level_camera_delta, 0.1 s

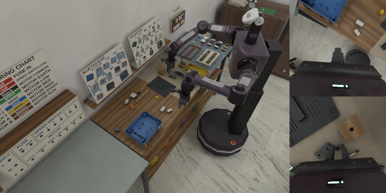R 145 1399 1529, -17 98 -7, -38 0 93, 21. L 180 1203 931, -20 98 -4, 21 8 97, 0. Base. Camera 1440, -5 76 65, 100 6 0

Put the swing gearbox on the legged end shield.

R503512510500500500479 L500500500500500500500 B500500500
